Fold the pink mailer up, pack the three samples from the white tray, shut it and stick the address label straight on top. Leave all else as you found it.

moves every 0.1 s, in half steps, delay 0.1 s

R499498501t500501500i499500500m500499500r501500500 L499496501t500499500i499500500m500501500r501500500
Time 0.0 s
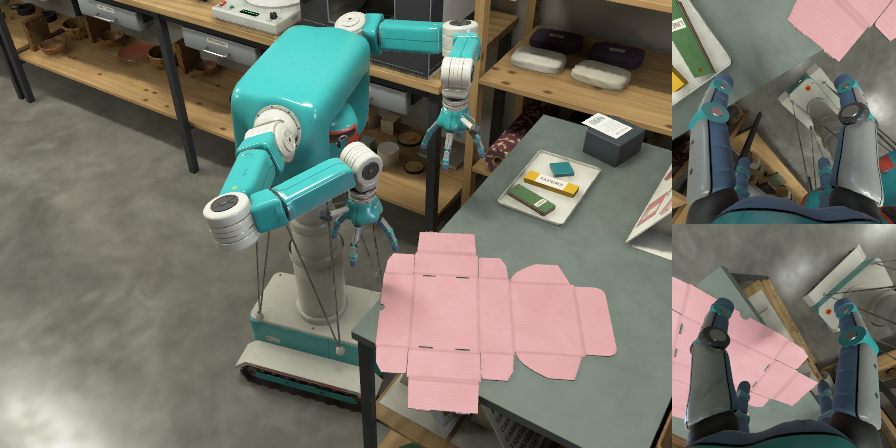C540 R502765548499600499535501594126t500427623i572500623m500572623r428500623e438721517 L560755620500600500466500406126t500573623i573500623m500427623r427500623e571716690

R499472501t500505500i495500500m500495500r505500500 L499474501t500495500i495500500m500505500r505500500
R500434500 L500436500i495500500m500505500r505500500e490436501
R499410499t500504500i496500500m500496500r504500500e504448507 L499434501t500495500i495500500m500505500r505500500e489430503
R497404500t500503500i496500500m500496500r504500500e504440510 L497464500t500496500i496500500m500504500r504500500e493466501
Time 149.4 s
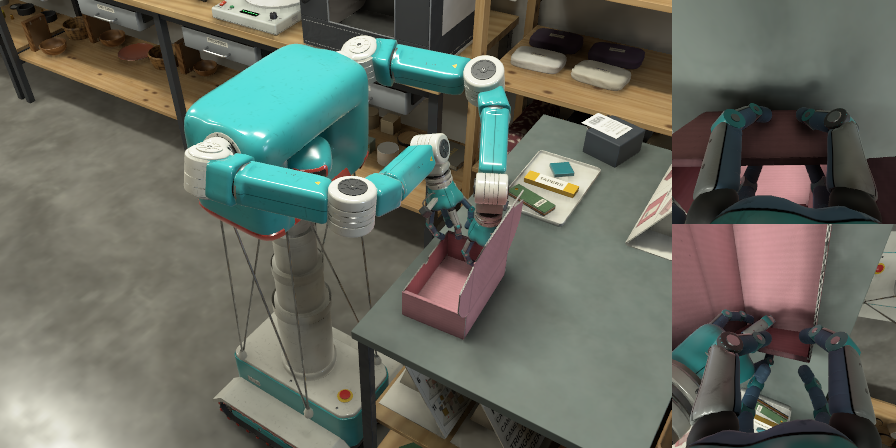C540 R555773564528595483480523595049t500472623i531500623m500535623r468500623e496715517 L573792557500600501598500521039t500527623i527500623m500474623r473500623e576711624

R462474426i499500500m500496500
R460480417m500496500r502500500
R460484414i498500500
R461488416501500504500m500498500
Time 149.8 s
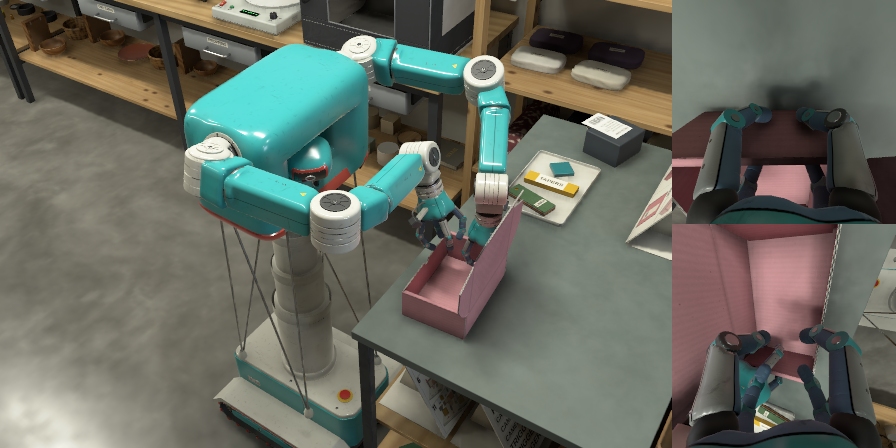C540 R548768547528594483480523595046t500471623i531500623m500531623r469500623e489711502 L573792557500600501598500521039t500527623i527500623m500474623r473500623e576711624

R464494413507500510500r501500500
R471500412510500516500i499500500m500499500
R477508409514500523500r501500500e454500458
R480514409515500527500i499500500m500499500r501500500
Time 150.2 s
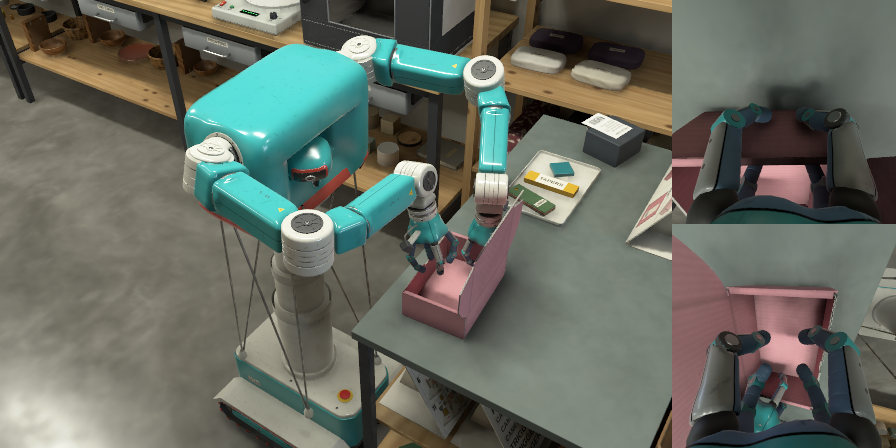C540 R540768525518598490477514596045t500471623i530500623m500530623r470500623e474711486 L573792557500600501598500521039t500527623i527500623m500474623r473500623e576711624

R481516408516500529500
R482514415516500526500
R487506446510500516500
R495500483503500506500
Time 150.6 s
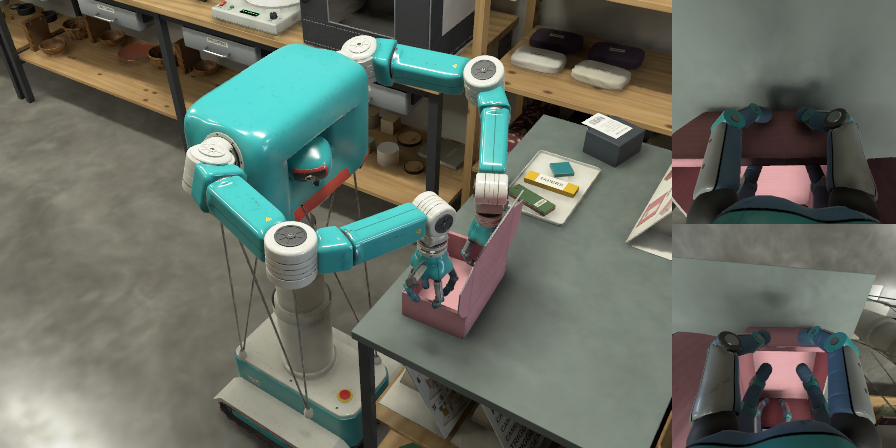C540 R536771509501600500476500597044t500471623i529500623m500529623r471500623e469712482 L573792557500600501598500521039t500527623i527500623m500474623r473500623e576711624

hold
hold
L497484508t500502500i502500500m500497501r498500500
L497468514
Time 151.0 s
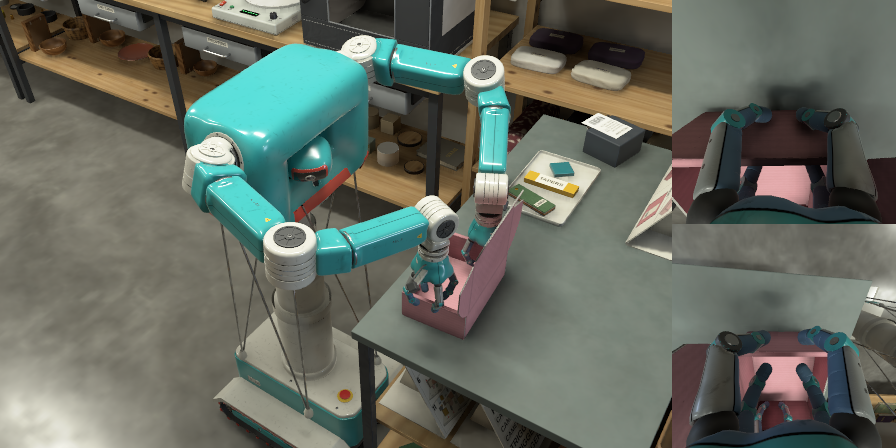C540 R536771508500600500476500597044t500471623i529500623m500529623r471500623e469713482 L572792558500600501598500521040t500527623i527500623m500474623r473500623e576711624

L497454511
L497448506m500499500e503466509
L498444504e501464510
L496442510e502466514
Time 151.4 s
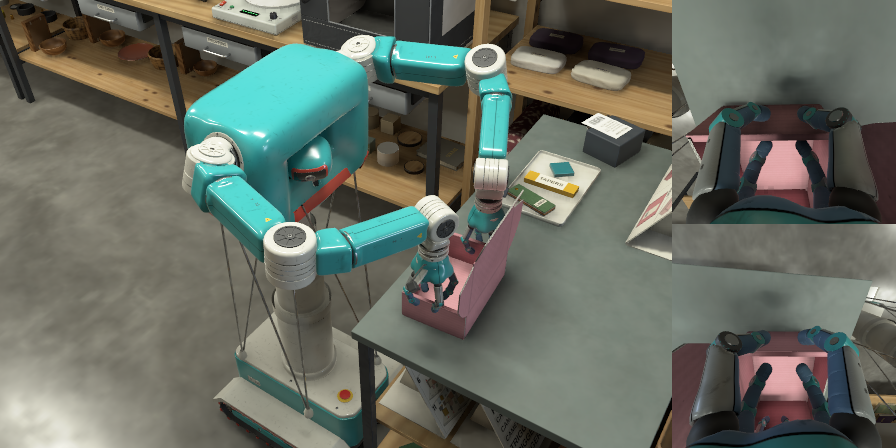C540 R536771508500600500476500597044t500471623i529500623m500529623r471500623e469713482 L572780560500600500598500521044t500529623i529500623m500471623r471500623e577703627

L486444532500498500500e508460534
L478450552
L483468541500498500500
hold
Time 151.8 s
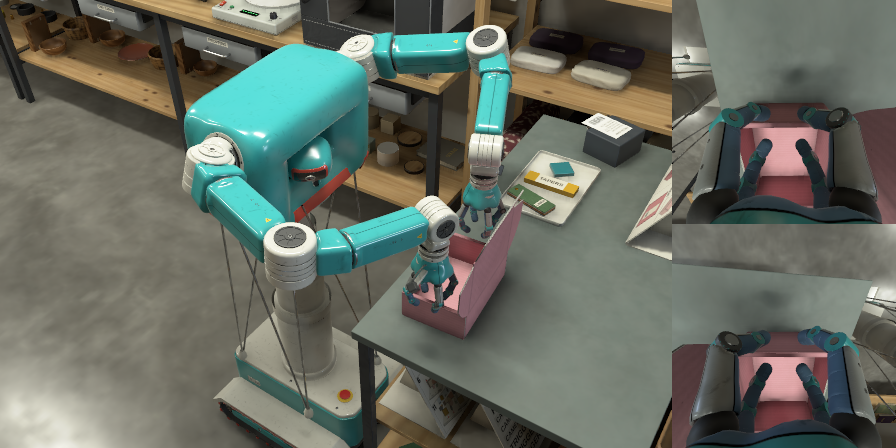C540 R536771508500600500476500597044t500471623i529500623m500529623r471500623e469713482 L569771567501600500597499522044t500529623i529500623m500471623r471500623e579697633

hold
hold
hold
hold
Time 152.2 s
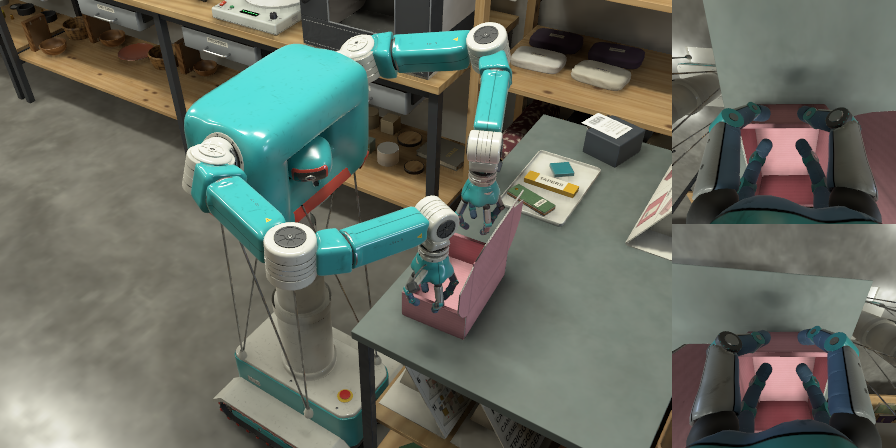C540 R536771508500600500476500597044t500471623i529500623m500529623r471500623e469713482 L569771567500600500597500523044t500529623i529500623m500471623r471500623e579696635

L496496501
hold
hold
L499496501
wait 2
L526500536500506500500t500508500i508500500m500492500r492500500
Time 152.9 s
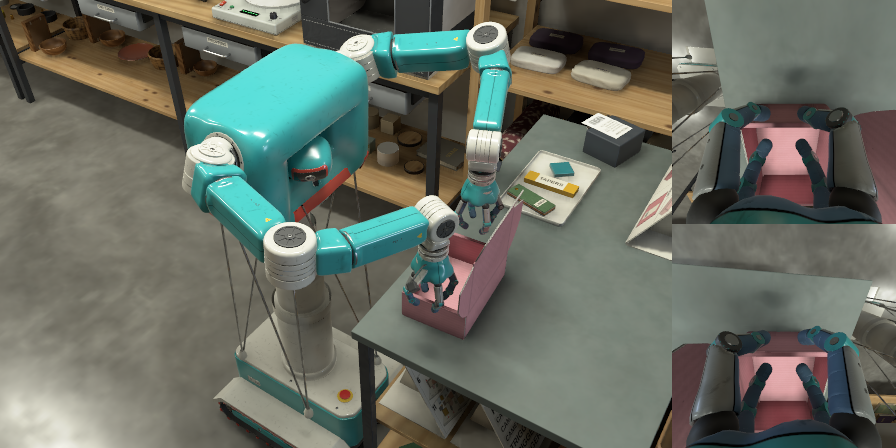C540 R536771508500600500476500597044t500471623i529500623m500529623r471500623e469713482 L569771567500600500597500523044t500529623i529500623m500471623r471500623e579695635

L554504568500512500500t500516500i516500500m500484500r484500500
L566508584499514501500t500519500i519500500m500481500r480500500
L563508584500516500500e511502581
L563506581500516500500e505500575
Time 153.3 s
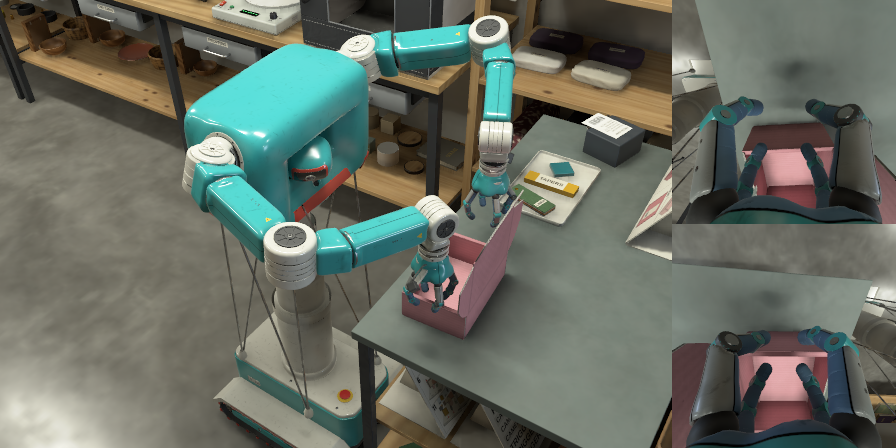C540 R536771509500600500476500597044t500471623i529500623m500529623r471500623e469713482 L578772579500600500599500516070t500542624i541500623m500459624r459500624e582696647

L562506579501516501500e501500574
L562506582501514501500i502500500r499500500e498504571
L563506581500514500500e496506565
L563506581500516500500e491500563
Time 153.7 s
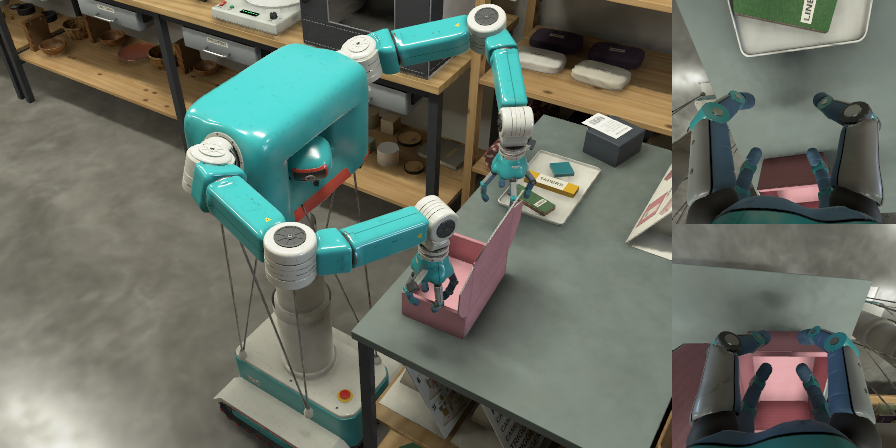C540 R536771508500600500476500597044t500471623i529500623m500529623r471500623e469713482 L594774599500600500600500503084t500549623i549500623m500451623r451500623e582697667

L563508581500516500500m500499500
L563506581500516500500
L558506575500514500500
L536502546500508500500
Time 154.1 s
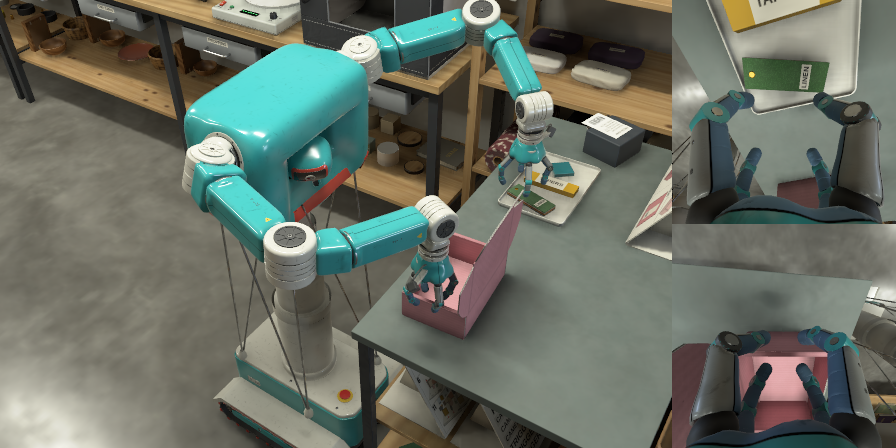C540 R536771508500600500476500597044t500471623i529500623m500529623r471500623e469713482 L608776616500600500600500491085t500549623i549500623m500451623r451500623e580698679

L511498517
hold
hold
L499502501500480500500
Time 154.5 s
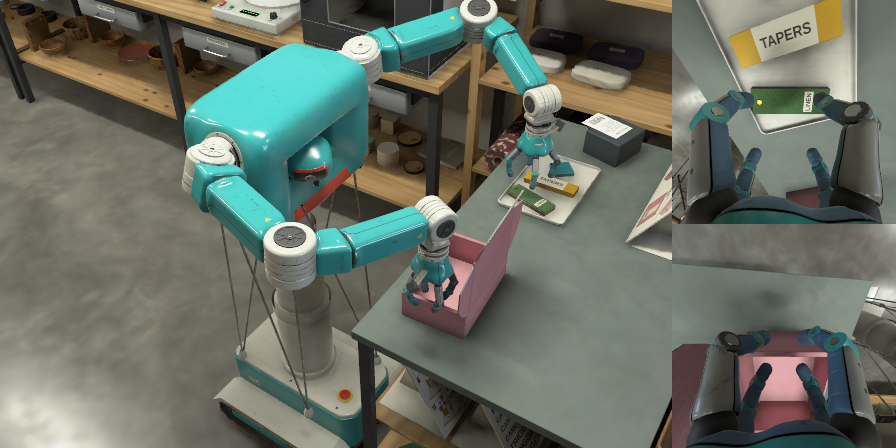C540 R536771508500600500476500597044t500471623i529500623m500529623r471500623e469713482 L611777620500600500599500488085t500549623i549500623m500451623r451500623e579698680

L499506501500460500500
L500506503501452499500
L500506503501452499500e502496493
L500508503499452499500
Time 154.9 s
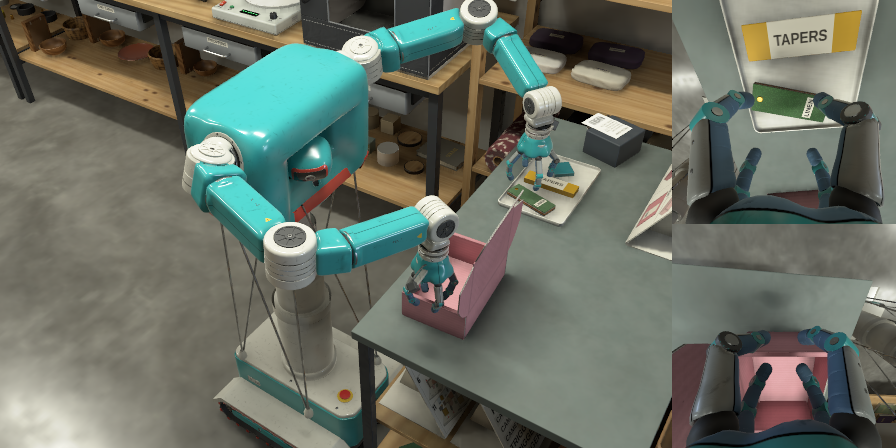C540 R536771508500600500476500597044t500471623i529500623m500529623r471500623e469713482 L611778621500600500599500517085t500549623i549500623m500451623r451500623e580698679

L499506501499454499500
L500508503500452500500
L500508503500452500500
L500508503500452500500
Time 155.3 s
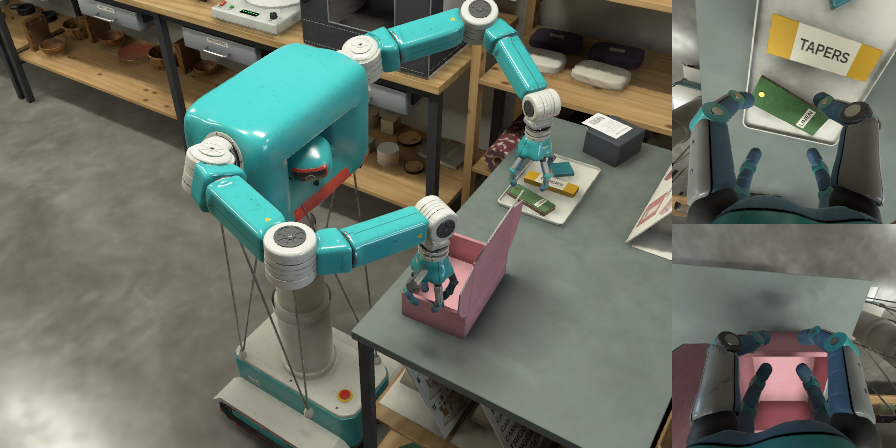C540 R536771508500600500476500597044t500471623i529500623m500529623r471500623e469713482 L611780621500600500589500547085t500549623i549500623m500451623r451500623e580699679

L500506503500454500500
L500506503500454500500
L498506504501452499500e500498497
L498508504501452499500
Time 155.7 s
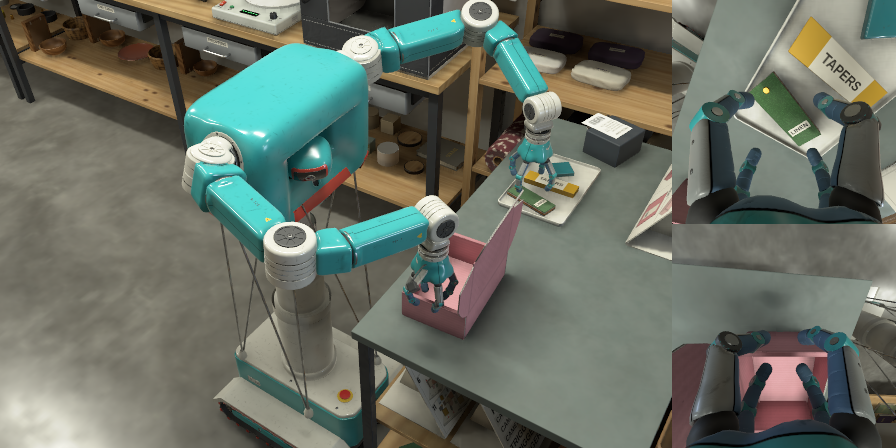C540 R536771508500600500476500597044t500471623i529500623m500529623r471500623e469713482 L611782621499600500567501575085t500549623i549500623m500451623r451500623e580700679

L500506503499452499500
L500508503499452499500
L500508503500454500500
L500514503500460500500
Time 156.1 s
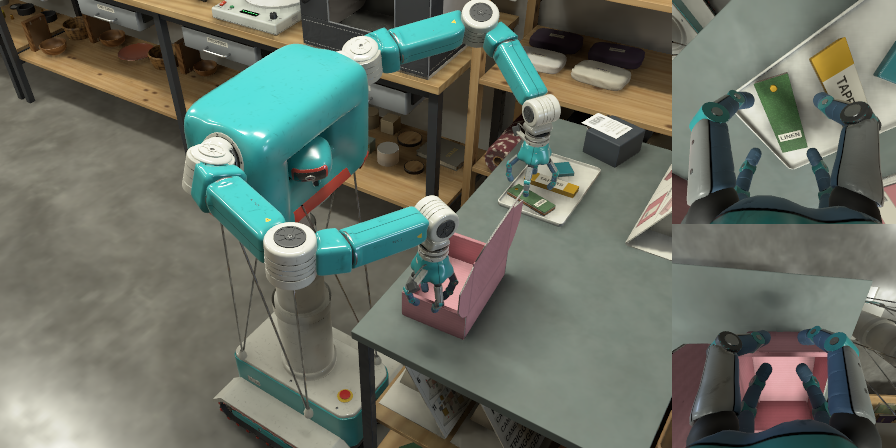C540 R536771508500600500476500597044t500471623i529500623m500529623r471500623e469713482 L612785622500600500531500595085t500549623i549500623m500451623r451500623e580701679

L500520503500468500500e503504492
L497530503500482500500
L497534500
L499536501
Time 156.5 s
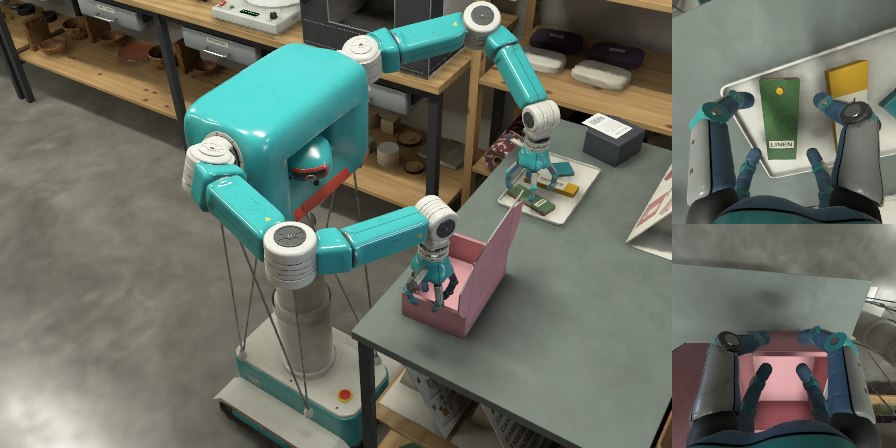C540 R536771508500600500476500597044t500471623i529500623m500529623r471500623e469713482 L612789622500600500512500599085t500549623i549500623m500451623r451500623e581702677

L499528501
L499514501
L499502501
hold
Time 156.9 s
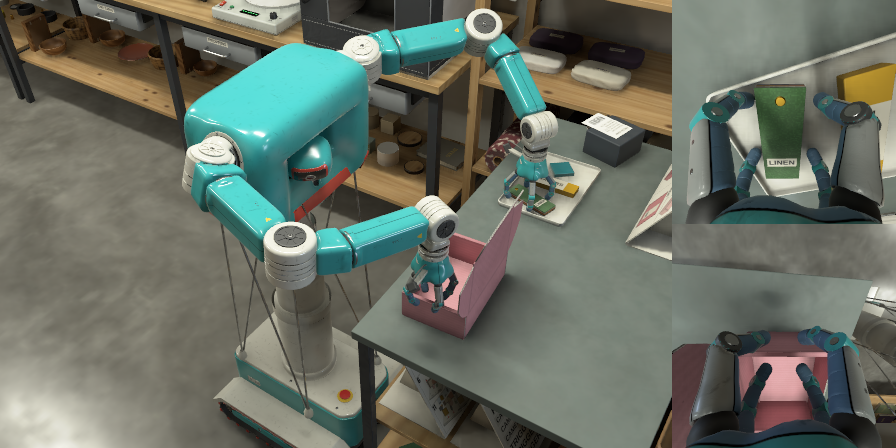C540 R536771508500600500476500597044t500471623i529500623m500529623r471500623e469713482 L612796622499600500512500599085t500549623i549500623m500451623r451500623e582705676

hold
Lt500492500i492500500m500508500r508500500
Lt500489500i488500500m500512500r512500500
Lt500489500i488500500r512500500
Lt500489500i488500500m500512500r512500500
